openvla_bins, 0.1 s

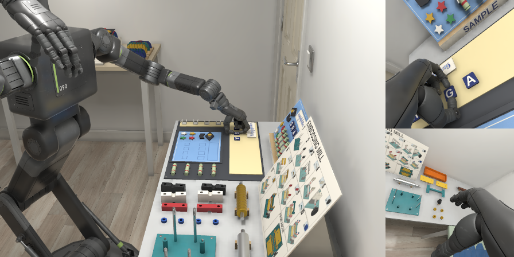R -287 -132 901, 2 90 44, 89 18 -41, 96, tips 15 -12 123, 21 106 124, 4 106 125, -13 107 122, -28 104 102. L 185 25 1808, 6 90 43, -99 2 11, 10, tips 18 -29 107, 18 -63 108, 7 -45 66, -10 -42 59, -22 -40 53. Base. Camera 818, -2 -90 -44

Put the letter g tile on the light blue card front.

128 128 128 128 128 128 255 128 128 128 128 128 128 128 128 128 128 128 128 128 128 128 127 125 126 128 128 128 0 127 126 127 128 129 127 128 128 127 128 128 127 128 128 128 128 128 128
